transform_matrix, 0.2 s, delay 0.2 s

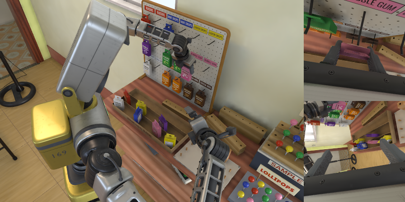R 405 -126 355, 23 85 -47, 26 -52 -81, 110. L 586 248 291, 39 17 -91, 40 -92 0, 55. Base. Camera 62 -569 1002, 26 66 -70, 92 -38 -1
right matrix: 0.938 0.260 0.229 0.405 -0.064 -0.519 0.852 -0.126 0.341 -0.814 -0.470 0.355; gripper: 0.110
left matrix: 0.828 0.403 0.391 0.586 0.366 -0.915 0.168 0.248 0.425 0.004 -0.905 0.291; gripper: 0.055
base: 0.000 0.000 0.000

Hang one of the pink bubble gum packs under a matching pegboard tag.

right matrix: 0.938 0.260 0.229 0.405 -0.064 -0.519 0.852 -0.126 0.340 -0.814 -0.470 0.355
left matrix: 0.829 0.400 0.391 0.598 0.364 -0.916 0.167 0.253 0.425 0.005 -0.905 0.287; gripper: 0.051
